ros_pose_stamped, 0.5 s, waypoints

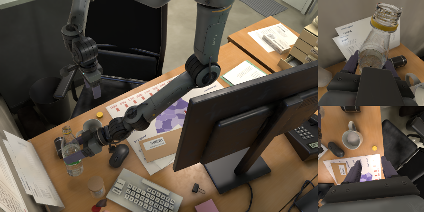R 181 -97 947, 0 0 -100, -38 -92 0, 58. L 423 -21 873, 71 -60 -37, -70 -63 -33, 66. Base. Camera 676 448 1765, -55 -27 -79, -52 85 7
right_pose: {position: {x: 0.1814, y: -0.0973, z: 0.9469}, orientation: {x: 0.981, y: -0.196, z: 0.001, w: 0.000}}
right_gripper: {position: 0.0581}
left_pose: {position: {x: 0.4232, y: -0.0208, z: 0.8727}, orientation: {x: 0.715, y: -0.417, z: 0.553, w: 0.095}}
left_gripper: {position: 0.0658}
base: {forward: 0.0000, left: 0.0000, turn_left: 0.000}

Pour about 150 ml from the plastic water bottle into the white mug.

right_pose: {position: {x: 0.1814, y: -0.0973, z: 0.9470}, orientation: {x: 0.981, y: -0.196, z: 0.001, w: 0.001}}
left_pose: {position: {x: 0.4421, y: -0.0217, z: 0.8702}, orientation: {x: 0.793, y: -0.263, z: 0.532, w: 0.138}}
left_gripper: {position: 0.0562}
base: {forward: -0.0002, left: 0.0001, turn_left: 0.000}
